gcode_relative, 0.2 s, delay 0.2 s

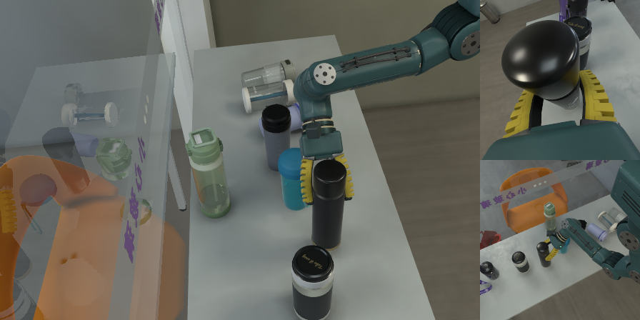R 286 209 928, -3 78 -62, 100 4 0, 60. Camera 423 845 1705, 3 -70 -71, -99 5 -9

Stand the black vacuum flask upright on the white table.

G91 G1 X-38.0 Y8.8 Z-6.5 A0.0 B0.0 C-2.0 S40.7
